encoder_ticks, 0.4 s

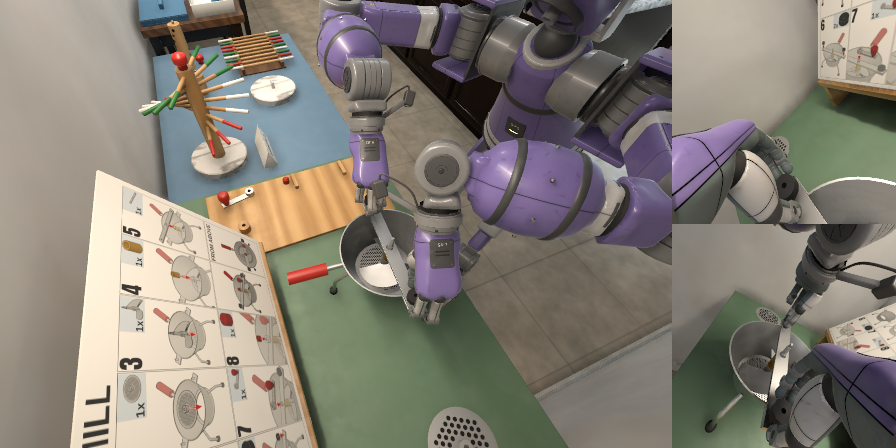R joints 129 44 -89 109 -92 57 -166, 518 -41 959, 0 0 -100, 58 81 0, 32, tips 15 24 124, 24 70 126, 6 70 125, -10 41 66. L joints 134 29 -96 91 66 -104 112, 600 157 958, 0 0 -100, -57 -82 0, 31, tips 15 -24 125, 23 -70 126, 6 -70 125, -10 -40 66. Torso joints 338. Base. Camera 823 220 1448, -35 -44 -83, -78 63 0
3518,2544,1038,3292,1005,2701,155,32,15,24,124,24,70,126,6,70,125,-10,41,66,3569,2378,951,3081,2796,860,3322,31,15,-24,125,23,-70,126,6,-70,125,-10,-40,66,338,0,0,2048

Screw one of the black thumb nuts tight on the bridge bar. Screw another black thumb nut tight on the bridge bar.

3519,2544,1038,3291,1005,2702,157,22,15,28,124,24,64,126,6,65,125,-10,41,66,3570,2380,952,3084,2795,862,3318,20,15,-30,125,23,-64,126,6,-65,125,-10,-40,65,338,0,0,2048
